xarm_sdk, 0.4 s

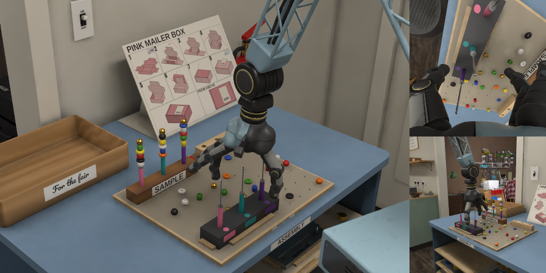R 594 118 107, 8 4 -100, 78 62 8, 125, tips 0 -76 176, 30 124 157, 0 72 178, -30 124 157. Camera -453 796 919, 77 -42 -49, -47 -88 1
arm.set_servo_cartesian([594.1, 118.5, 106.7, 175.3, 1.1, 128.3])
arm.set_gripper_position(699)
arm.move_thumb(0.0, -76.2, 176.2)
arm.move_index(30.3, 124.3, 157.0)
arm.move_middle(0.0, 72.3, 178.1)
arm.move_ring(-30.3, 124.0, 157.3)

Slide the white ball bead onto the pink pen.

arm.set_servo_cartesian([603.8, 158.1, 112.8, 174.8, 2.2, 146.6])
arm.set_gripper_position(553)
arm.move_thumb(0.0, -65.4, 176.4)
arm.move_index(30.3, 124.0, 157.6)
arm.move_middle(0.0, 54.2, 178.2)
